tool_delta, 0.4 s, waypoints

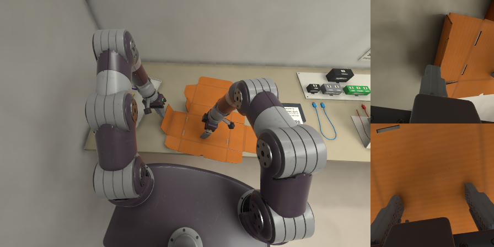R 105 806 416, -25 97 6, 22 0 98, 94. L -116 745 466, 29 95 -12, 93 -31 -20, 0. Base. Camera 824, 0 88 48, 100 0 0

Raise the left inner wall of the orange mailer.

R499500507500501500501 L502513533504499499501 B500500500
